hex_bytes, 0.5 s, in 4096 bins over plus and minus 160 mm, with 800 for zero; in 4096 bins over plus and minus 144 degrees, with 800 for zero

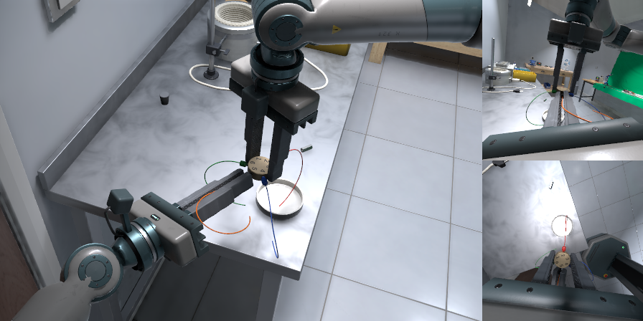R 67 556 543, 0 100 0, 67 0 -74, 39. L 32 563 512, 74 0 67, 63 -34 -70, 7. Camera 717, 4 71 70, 100 -6 0

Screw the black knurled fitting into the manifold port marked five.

800800800800800800FFF7FE80383B800800800FF7
